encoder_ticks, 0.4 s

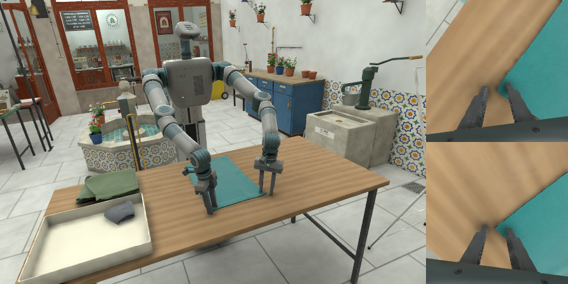R joints 72 4 -90 24 -91 68 -28, 803 -124 18, 3 11 -99, -73 68 5, 40. L joints 71 13 -88 39 85 -68 -18, 790 159 19, 4 -11 -99, -69 -73 5, 40. Torso joints 785. Base. Camera 1693 -371 728, -88 27 -39, 32 94 -7
2862,2094,1022,2319,1018,2824,1728,40,2851,2195,1046,2486,3010,1269,1843,40,785,0,0,2048

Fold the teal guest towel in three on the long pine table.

2855,2067,1027,2258,1024,2820,1693,40,2845,2185,1049,2465,3010,1274,1831,40,785,0,0,2048
